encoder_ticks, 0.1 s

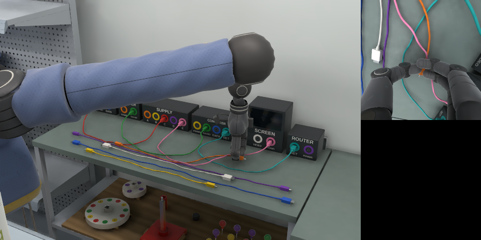R joints 108 50 -121 97 -71 8 108, 782 -414 26, 0 0 -100, 89 46 0, 0, tips 0 -10 158, 15 0 155, -15 16 165. Torso joints 675. Base. Camera -395 -1182 824, 68 60 -42, 65 -76 -2
3273,2620,668,3155,1241,2144,3278,0,0,-10,158,15,0,155,-15,16,165,675,0,0,2048

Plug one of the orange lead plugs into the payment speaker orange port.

3256,2612,670,3146,1254,2135,3279,0,0,11,142,15,-8,150,-15,-13,146,675,0,0,2048
